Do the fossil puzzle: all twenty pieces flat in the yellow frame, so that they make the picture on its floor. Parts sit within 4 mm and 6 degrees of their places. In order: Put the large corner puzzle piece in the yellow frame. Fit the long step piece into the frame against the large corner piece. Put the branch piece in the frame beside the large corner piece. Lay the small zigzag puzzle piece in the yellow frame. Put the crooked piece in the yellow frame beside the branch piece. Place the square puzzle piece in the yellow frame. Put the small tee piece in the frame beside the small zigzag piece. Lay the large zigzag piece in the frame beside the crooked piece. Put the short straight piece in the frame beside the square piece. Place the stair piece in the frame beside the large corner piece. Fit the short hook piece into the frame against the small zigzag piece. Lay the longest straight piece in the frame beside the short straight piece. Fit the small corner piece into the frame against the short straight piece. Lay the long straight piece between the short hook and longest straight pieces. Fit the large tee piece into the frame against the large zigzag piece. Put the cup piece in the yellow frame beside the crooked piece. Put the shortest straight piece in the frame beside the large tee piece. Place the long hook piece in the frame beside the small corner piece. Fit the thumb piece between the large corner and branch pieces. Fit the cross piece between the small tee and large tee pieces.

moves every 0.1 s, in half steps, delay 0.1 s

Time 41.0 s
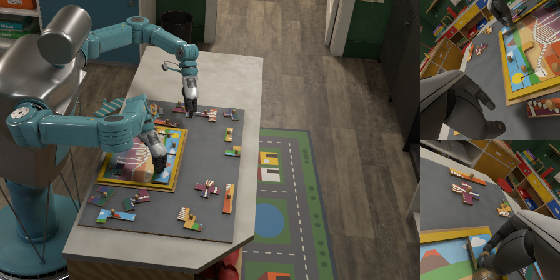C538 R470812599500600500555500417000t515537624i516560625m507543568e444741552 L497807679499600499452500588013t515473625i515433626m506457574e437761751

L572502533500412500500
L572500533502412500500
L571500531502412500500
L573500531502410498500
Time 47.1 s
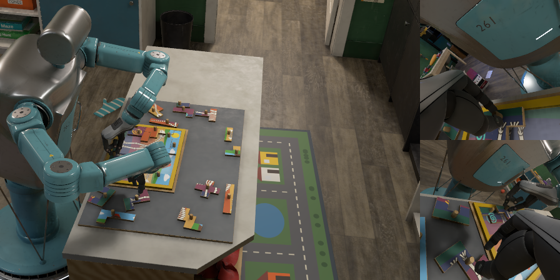C538 R456808570500600501440500580012t515527625i515566626m507543574e416752513 L430811616499600500589501545000t515464625i516442626m506456568e461769694

R498526496498488500500
R500518498 L500502500
hold
R500502500500500500500
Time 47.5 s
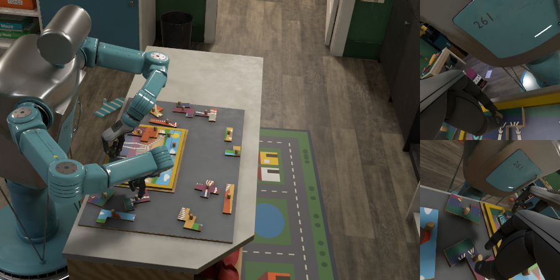C538 R455812569500600500436500577012t515527625i515566626m507543574e417754514 L431812616500600500589500545000t515464625i516442626m506456568e460769694

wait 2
R500504502
R500512502t500503500i500498500 L500498500498500504500
R500516502t500506500i500495500 L500500500
R500518500i500495500 L500504500
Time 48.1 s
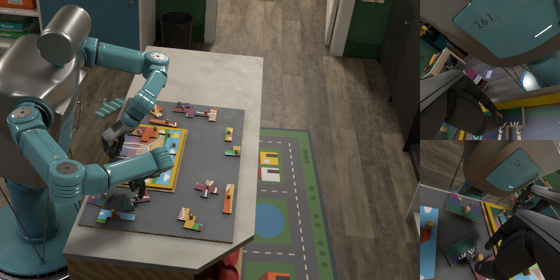C538 R455814570500600500436500577011t515529625i515566626m507543574e417755514 L430812616498600499589502545000t515464625i516442626m506456568e460770694

R500514500t500506500i500494500 L500506500
R500510500t500505500i501494500e502496502 L500508500
Rt500505500i501494500 L500508500
Rt500501500 L500508500
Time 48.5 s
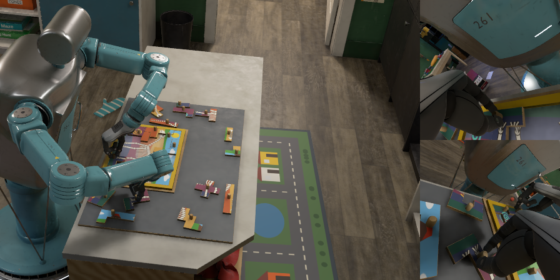C538 R455816570500600500436500577001t515535625i516559626m507543574e418755514 L430813616498600499589502545000t515464625i516442626m506456568e460771694

Rt500505498i500495498 L500508498
Rm500500498 L498506496
Rm500500497 L496502496500498500500
Rm500500497
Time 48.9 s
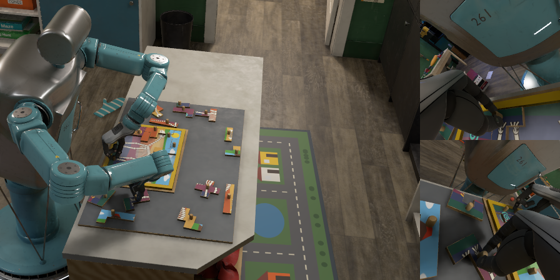C538 R455816570500600500436500577000t515535625i516558626m507543573e418755514 L430815616498600499589502545000t515464625i516442626m506456568e460772694

Rt501504499m500500497
L500502500
hold
L500500500
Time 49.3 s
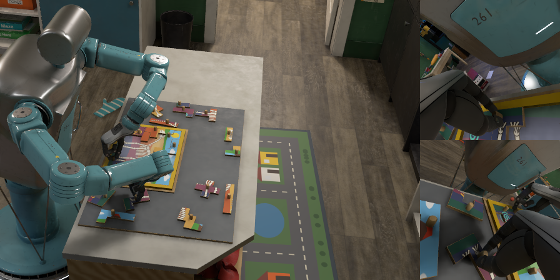C538 R455816570500600500436500577000t515535624i516558625m507543569e418755514 L430815615498600499589502546000t515464625i516442626m506456568e460772694

Lt502495499
L500502500t500498499i500502499
Lt500501500i500499500
hold
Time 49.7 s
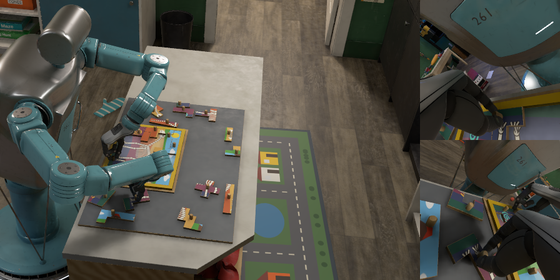C538 R455816570500600500436500577000t515535624i516558625m507543569e418755514 L430815615498600499589502546002t515466625i516441626m506456568e460772694

L500498500t500502500i500498500
L500482500t500502500i500497500
L502462500t500504500i499495500
L517458508500484500500t500507500i499492500m500500502
R500498500 L538468518502462500500i499494499m500501503e503472550
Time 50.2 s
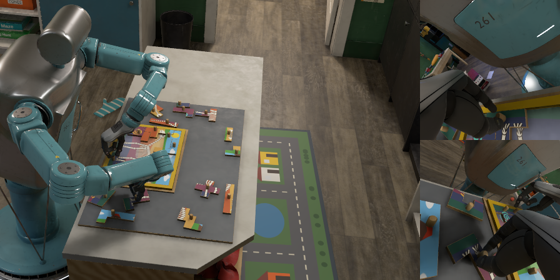C538 R455816570500600500436500577000t515535624i516558625m507543569e418755514 L430810616498600499588502547007t515469625i516437626m506456568e461769695

R500484502 L561482530502438500500t500503499i500497499m500501504e500474578
R500464502 L578494537502422500500e491480595
R496450520500504500500 L588500542500414500500m500500502e483484598
R490442545500508500500 L591498543500412500500m500499502e479480591
